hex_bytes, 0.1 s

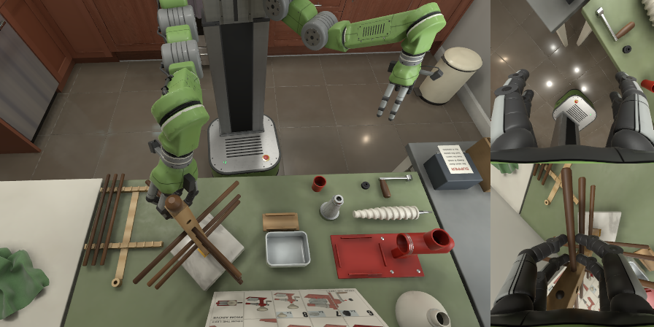R -182 560 214, -27 92 -29, 65 40 65, 10, tips 18 -14 146, 18 12 147, -18 13 147, -18 -12 147. L 486 644 607, 14 98 -14, -63 -2 -78, 126, tips 18 74 147, 18 -74 147, -18 -74 147, -18 74 147. Base. Camera 854, -2 86 50, 100 2 0

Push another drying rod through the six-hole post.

800800800800800800E518007DD805800811802800800800800800800800800800800800800000800800800800800800800800800800800800800800800
